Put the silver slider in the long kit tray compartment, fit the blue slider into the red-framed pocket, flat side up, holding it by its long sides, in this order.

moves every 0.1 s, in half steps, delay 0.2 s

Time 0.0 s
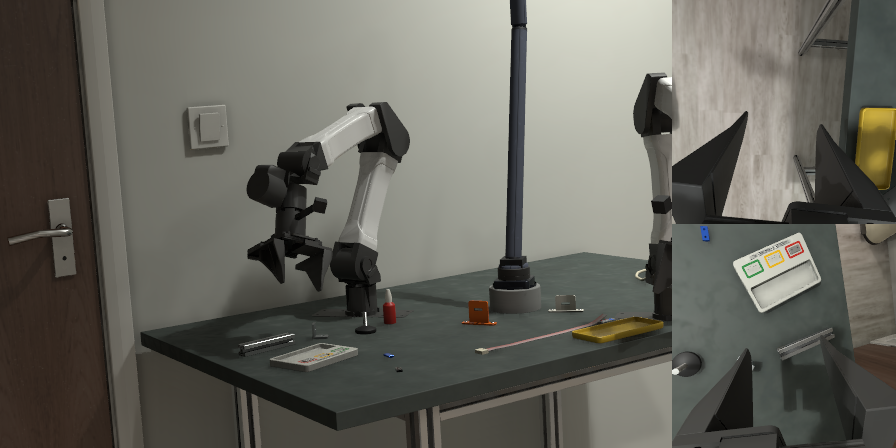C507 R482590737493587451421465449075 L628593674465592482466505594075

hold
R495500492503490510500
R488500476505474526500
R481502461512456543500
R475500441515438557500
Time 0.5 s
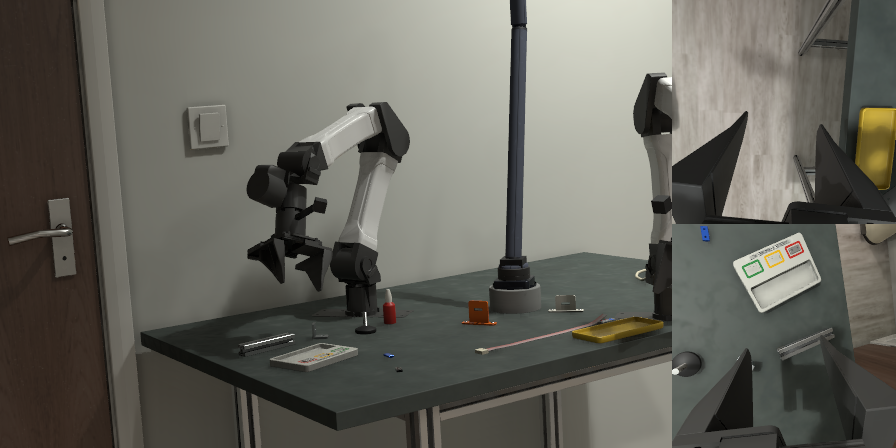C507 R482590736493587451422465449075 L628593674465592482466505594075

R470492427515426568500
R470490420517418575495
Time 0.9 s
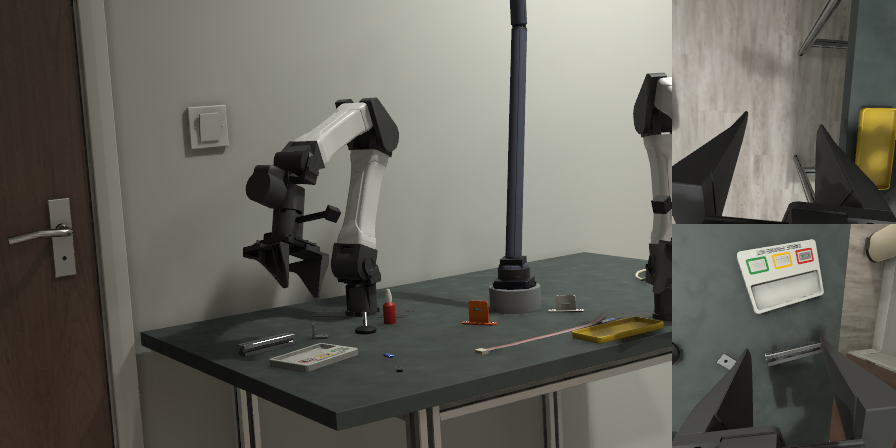C507 R482592731489589456442458430075 L628593674465592482466505594075

R475500420522412577500
R475504420525412576487
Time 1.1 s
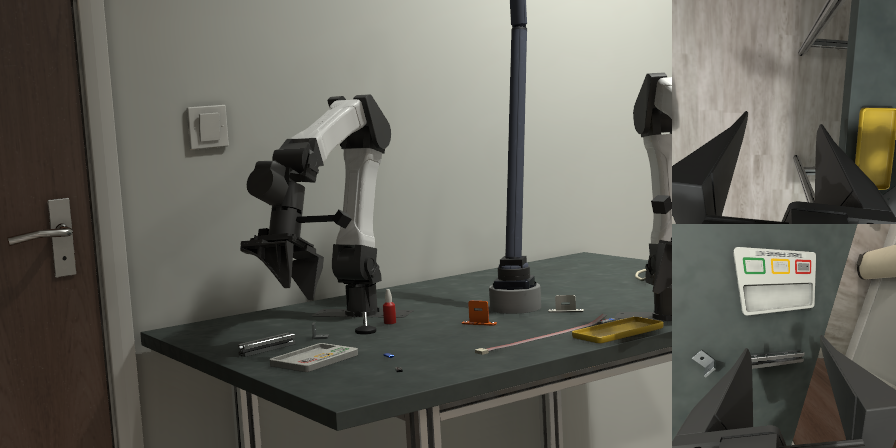C507 R481592726485589456462454420075 L628593674465592482466505594075

R476508422525412576500
R476512422527412576494
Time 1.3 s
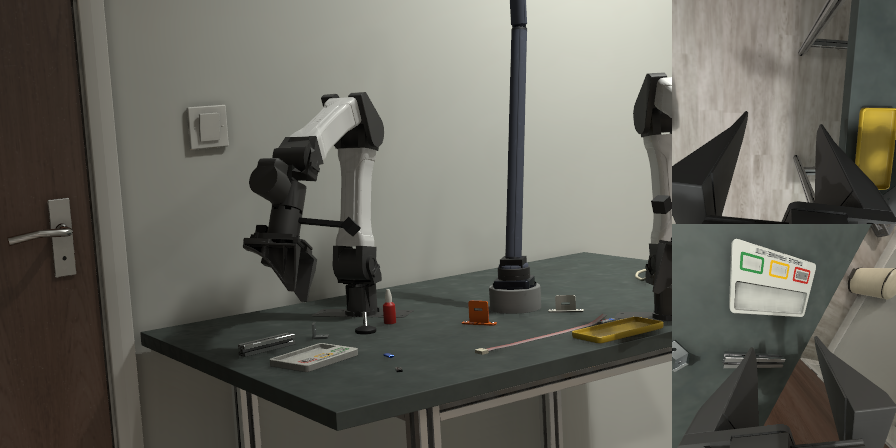C507 R480592720480588457484454413058 L628593674465592482466505594075

R475516424527412576500
R477520425527414576495
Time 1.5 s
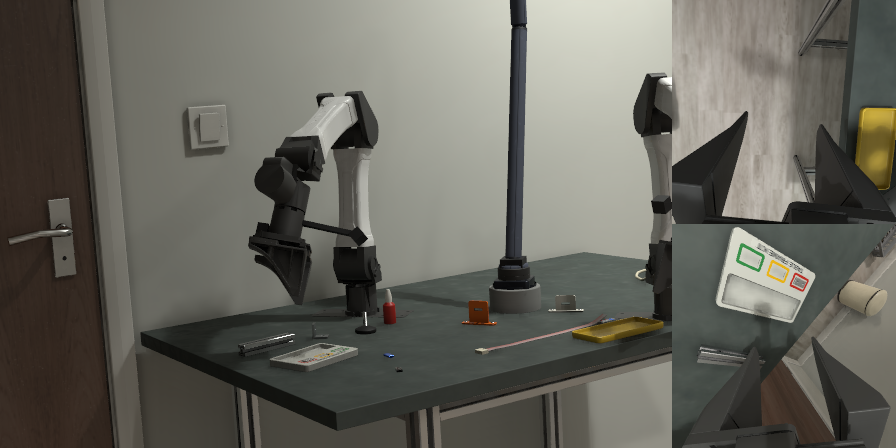C507 R480593715476587458507458409052 L628593674465592482466505594075

R480520428526416574500
R484522430524420571497
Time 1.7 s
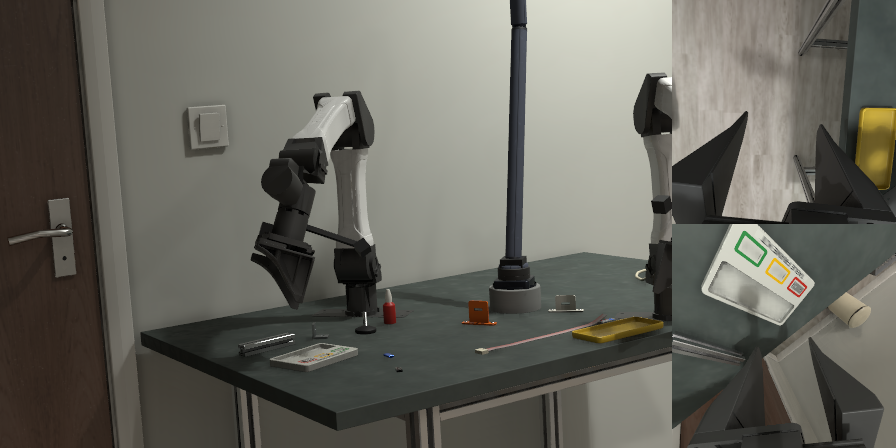C507 R480595711471586458530466411047 L628593674465592482466505594075

R487520433521430564500
R489520438516444553500
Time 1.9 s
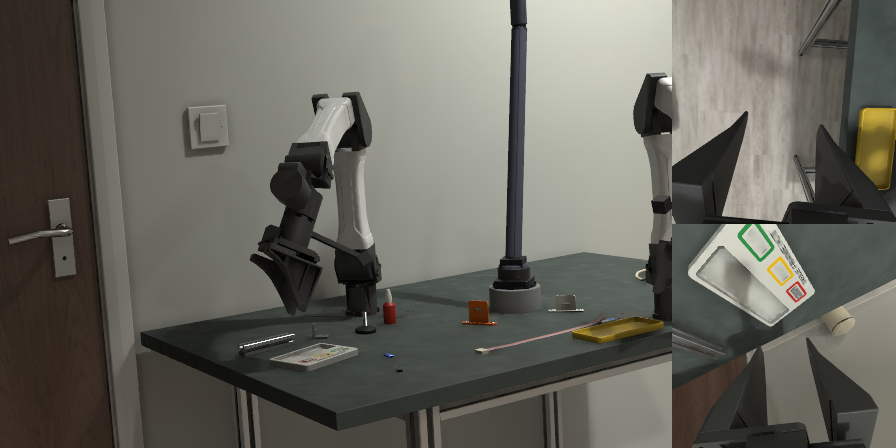C507 R480597707467584457549477416044 L628593674465592482466505594075

R490520441510460540500
R491520445505478526500
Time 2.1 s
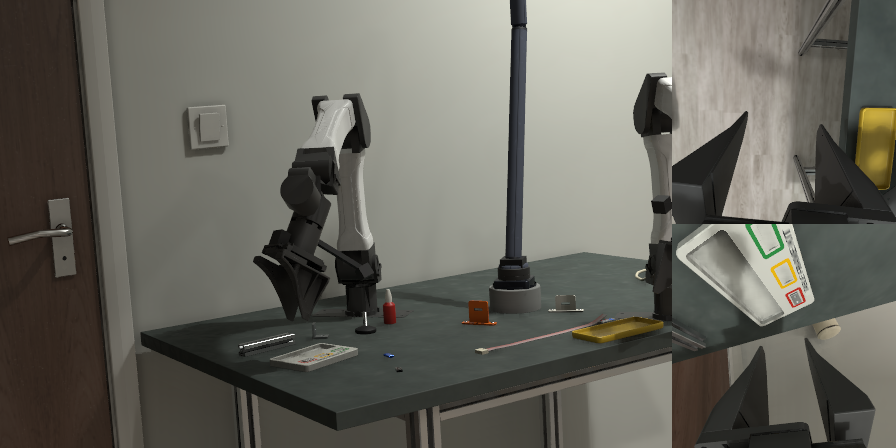C507 R480599704464582456564488424044 L628593674465592482466505594075

R491516452
R491510462
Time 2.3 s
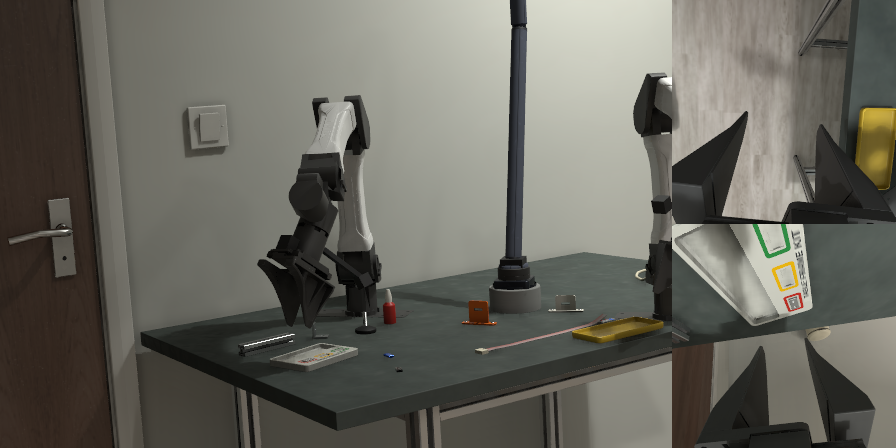C507 R480602701461581456572496431044 L628593674465592482466505594075

hold
hold
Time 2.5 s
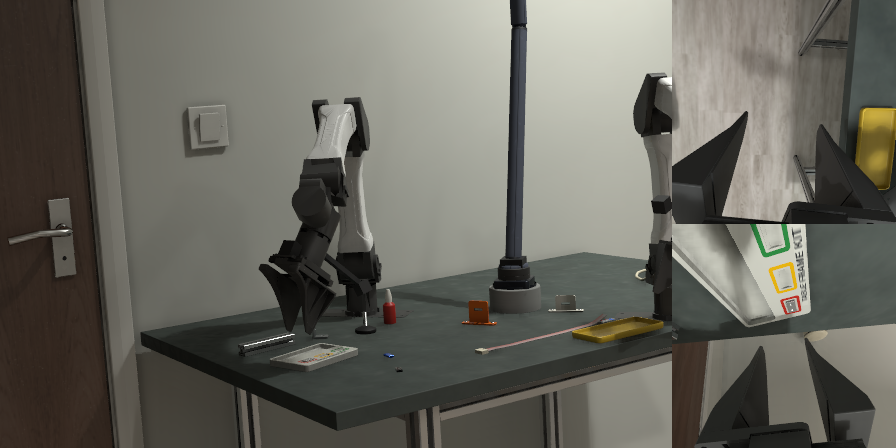C507 R480603699460580456574499432044 L628593674465592482466505594075

hold
hold
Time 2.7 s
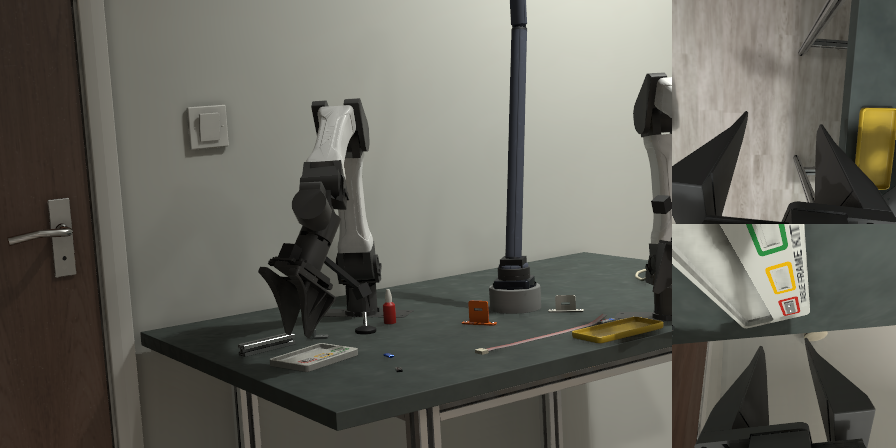C507 R480604698460580456574500432044 L628593674465592482466505594075

R498500482497498503481
R506522485498494506500
R514548486502490507483
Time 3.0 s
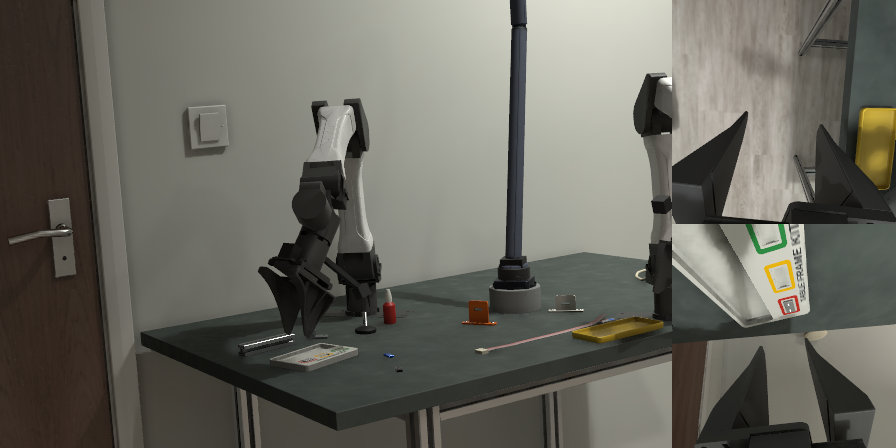C507 R480604698460580456574500432044 L628593674465592482466505594075

R519566488
R522580498506488507500
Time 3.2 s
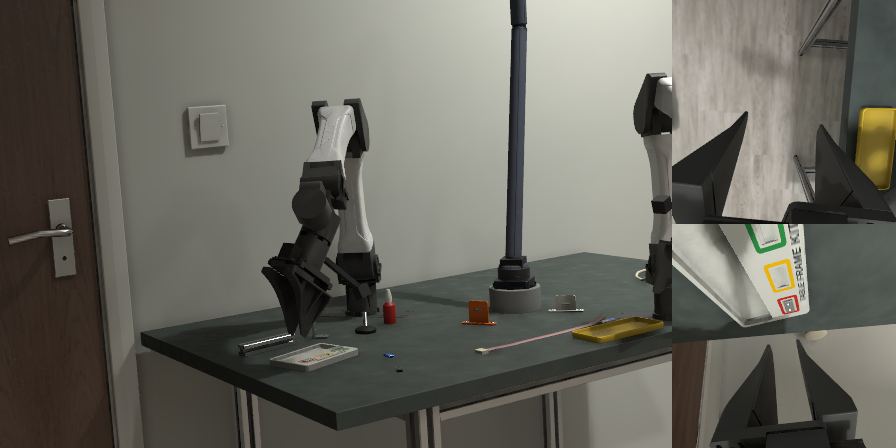C507 R480604698460580455574500433025 L628593674465592482466505594075

R517576506509492504500
R509560505
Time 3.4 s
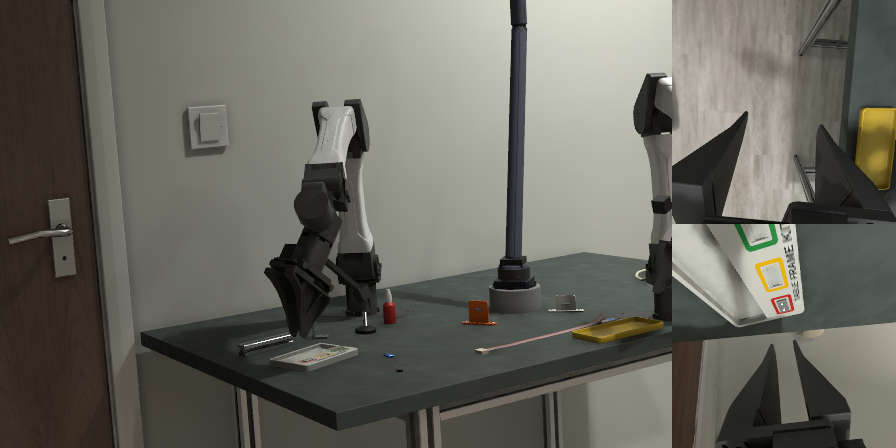C507 R481605696460578453575499434021 L628593674465592482466505594075

R502538501
R501524498500498504500
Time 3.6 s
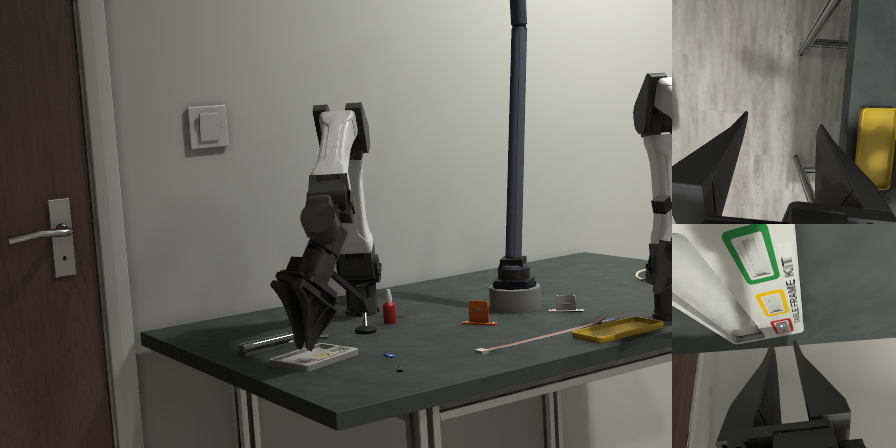C507 R483611697461580455577501436021 L628593674465592482466505594075

R500522500
hold
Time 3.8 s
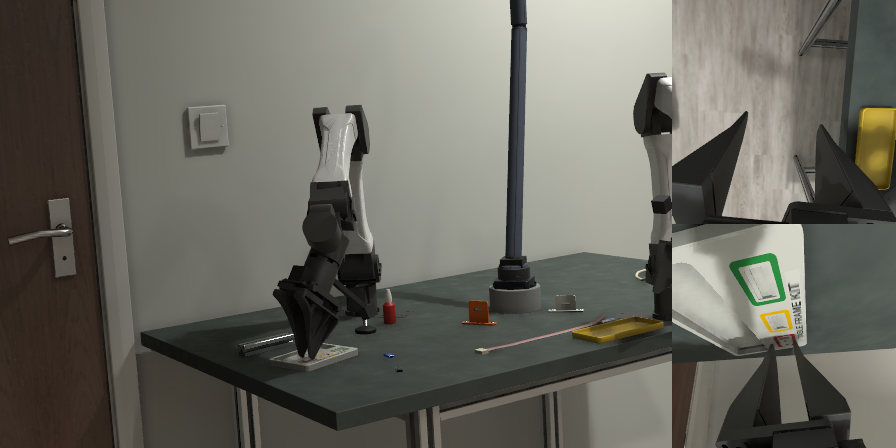C507 R483614697461580455577502436021 L628593674465592482466505594075

hold
hold
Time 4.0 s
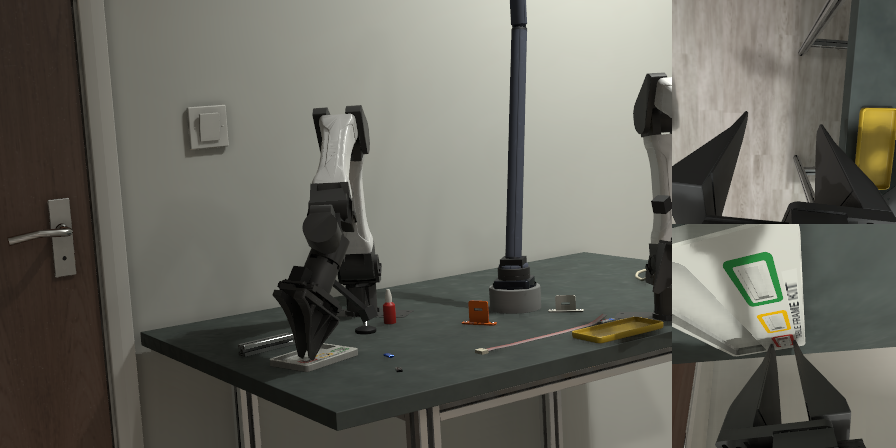C507 R483614697461580454577501436021 L628593674465592482466505594075

hold
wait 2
R502522507506500502497
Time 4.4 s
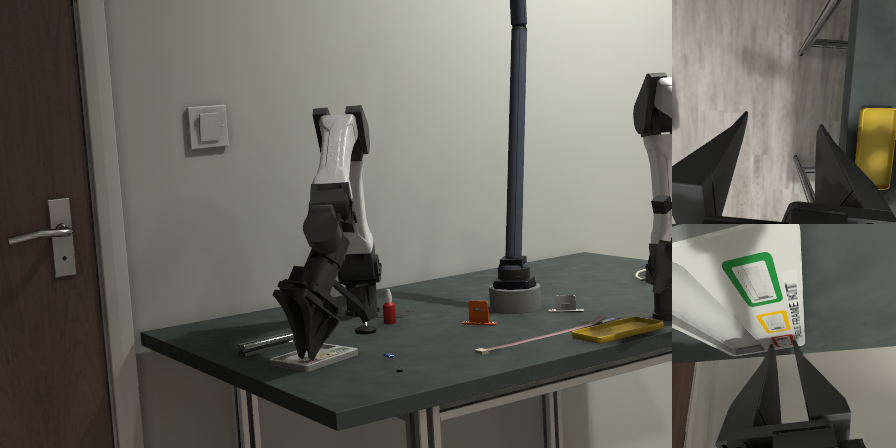C507 R483614696460579454577502436021 L628593674465592482466505594075

hold
R502522507506500502497
hold
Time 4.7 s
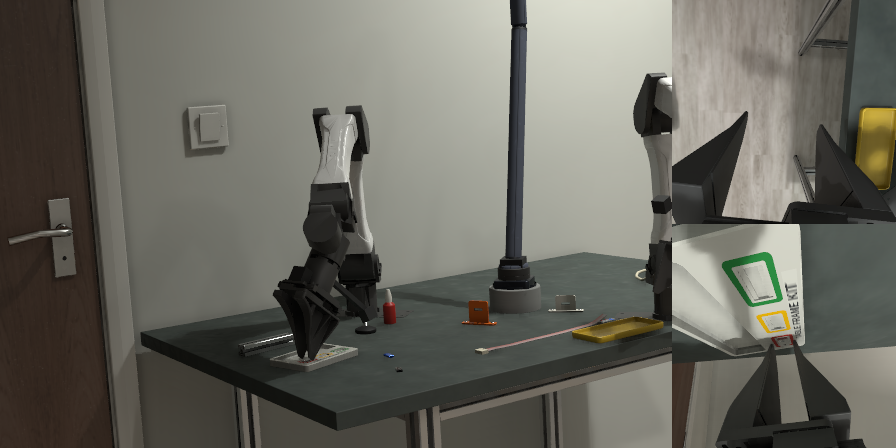C507 R483614696460579454577501436018 L628593674465592482466505594075

R502522507506500502497
hold
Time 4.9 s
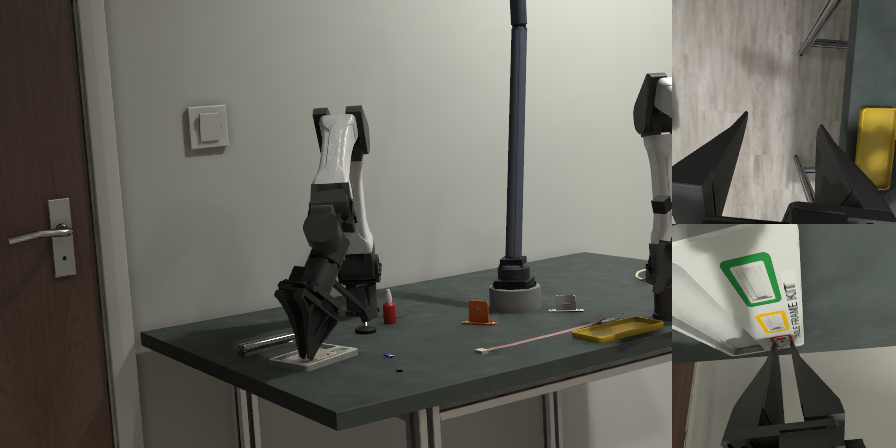C507 R483614696460579454577501436015 L628593674465592482466505594075

R502522507506500502497
hold
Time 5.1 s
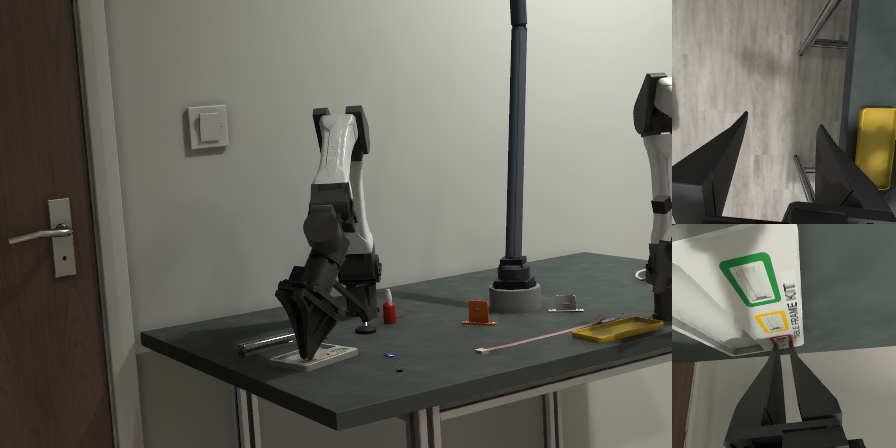C507 R483614696460579453577501436012 L628593674465592482466505594075

hold
hold
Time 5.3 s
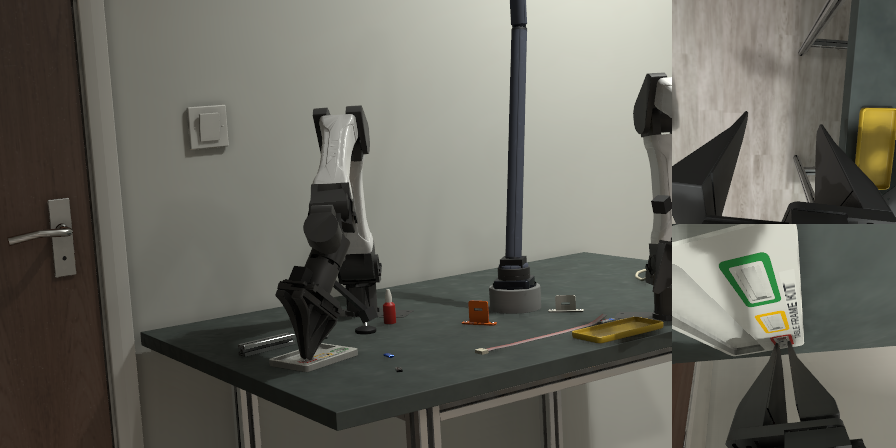C507 R483614696460579453577501436009 L628593674465592482466505594075

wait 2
R495490509503498499497
R486464514499498497500
R468462533497498497500
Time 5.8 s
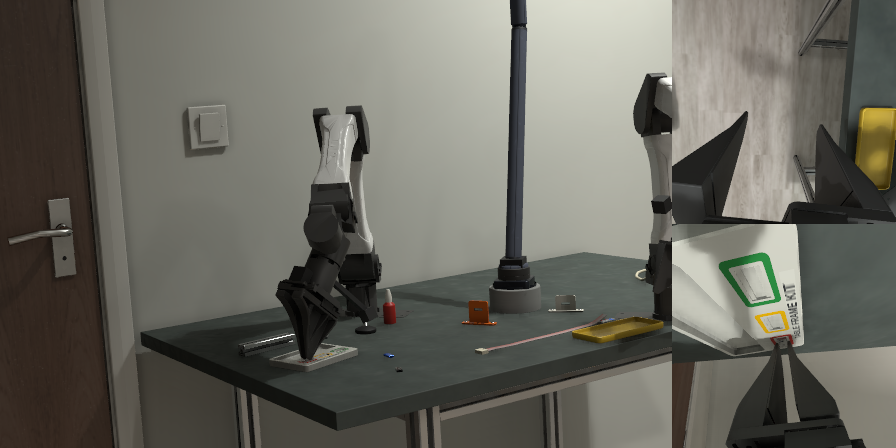C507 R483614696460579453577502436009 L628593674465592482466505594075

R457468552
R451494561499498497500
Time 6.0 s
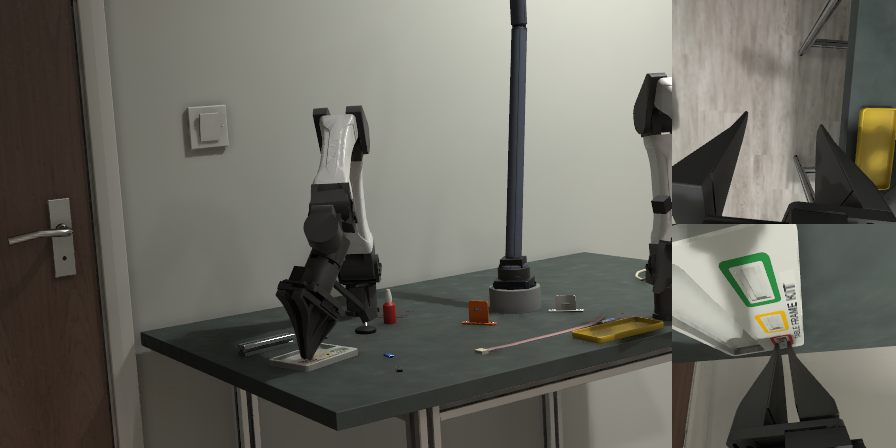C507 R482613696460579454577502436009 L628593674465592482466505594075

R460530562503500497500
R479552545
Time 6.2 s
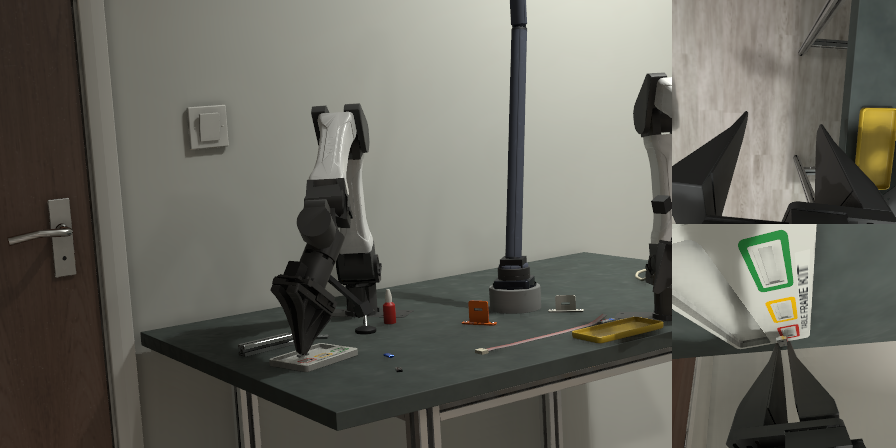C507 R479610699460579453577500436009 L628593674465592482466505594075

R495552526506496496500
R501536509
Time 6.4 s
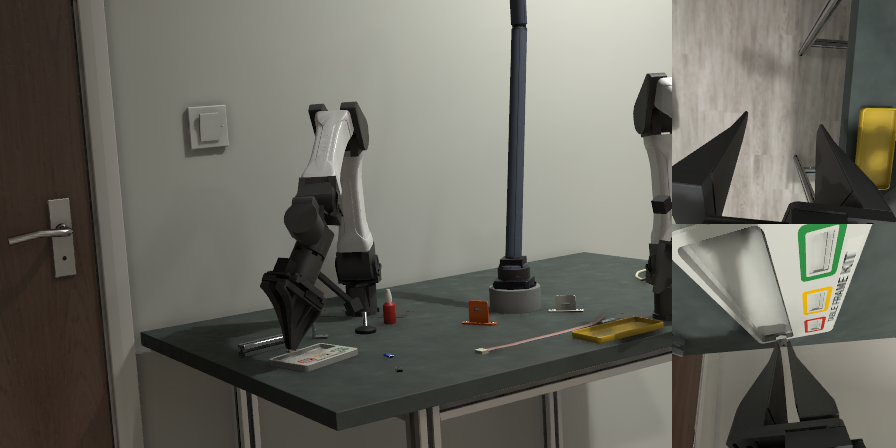C507 R475612704460579454576501435009 L628593674465592482466505594075

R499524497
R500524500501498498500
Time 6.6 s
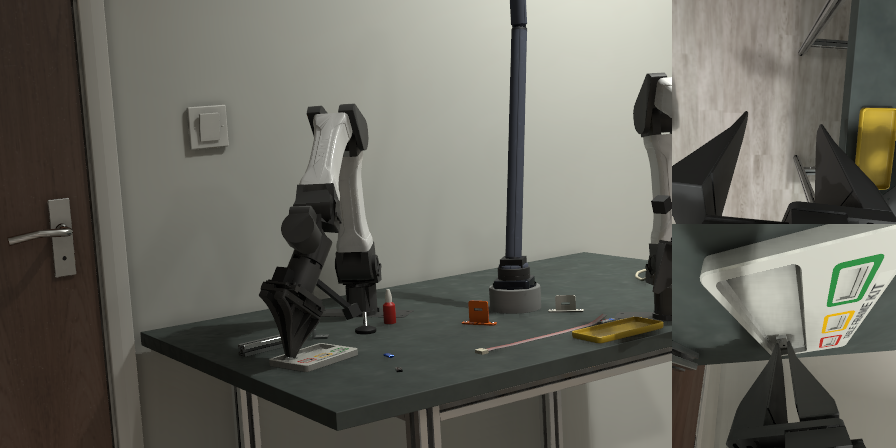C507 R475615707461581456576502435009 L628593674465592482466505594075

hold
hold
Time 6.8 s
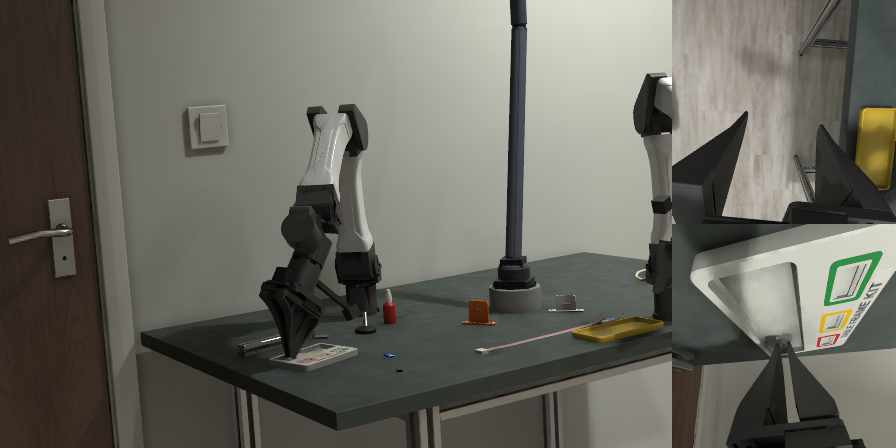C507 R475615706461580454576501436009 L628593674465592482466505594075

hold
R501522509505498498509
